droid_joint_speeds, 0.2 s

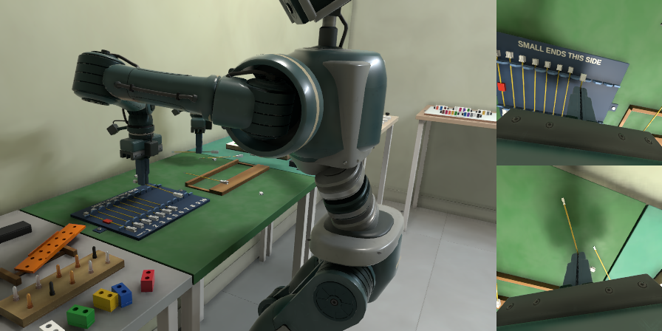R joints 77 40 -80 66 -99 87 -5, 573 -294 44, 0 1 -100, 52 -86 -1, 1. L joints 98 22 -112 89 98 -72 64, 486 81 56, 0 0 -100, -1 -100 0, 1. Torso joints 349. Base. Camera -274 868 446, 46 -83 -30, -87 -49 4

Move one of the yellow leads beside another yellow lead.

[0.11, -0.03, 0.03, 0.27, 0.03, 0.17, 0.29, 1.00, 0.00, 0.00, 0.00, 0.00, 0.00, 0.00, 0.00, 1.00, 0.000, 0.000, 0.000, 0.00]
